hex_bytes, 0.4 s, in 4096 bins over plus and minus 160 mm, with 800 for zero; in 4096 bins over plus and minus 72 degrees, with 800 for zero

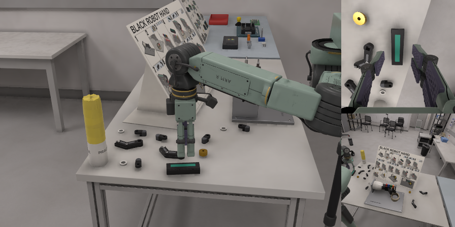R 27 520 901, 1 100 1, 4 1 -100, 50. Base. Camera 609, -1 43 90, 100 2 0

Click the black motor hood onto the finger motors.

7F381280B80080080095D800800800
